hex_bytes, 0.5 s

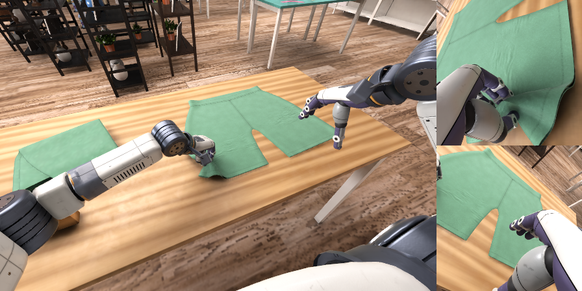R 249 316 355, 0 100 0, -38 0 92, 96, tips 15 -12 123, 21 106 124, 4 106 125, -13 107 122, -28 104 102. L -45 532 420, 1 100 1, -61 2 -79, 4, tips 16 -42 121, 21 -59 124, 4 -63 124, -13 -59 122, -28 -61 109. Base. Head -22 47. Camera 547, 0 73 69, 100 0 0

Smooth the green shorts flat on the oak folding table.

80080080080080080000080080080080080080080080080080080080080080080080181F7B2800800800FFF800800800800800800800800800800800800800800800800800800800800
